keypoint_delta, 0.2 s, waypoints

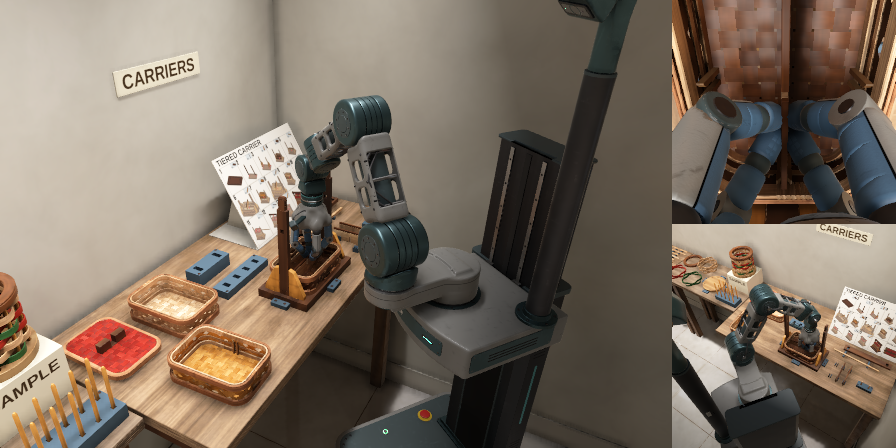R -53 774 1221, -1 100 -1, -31 0 95, 6, tips 0 -12 157, 13 0 157, 0 13 157, -12 0 156. Base. Camera 1646, 1 49 87, 100 -2 0

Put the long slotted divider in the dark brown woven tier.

R500506500498500506502500494t501513493i479499487m502481489r517499490 B500500500
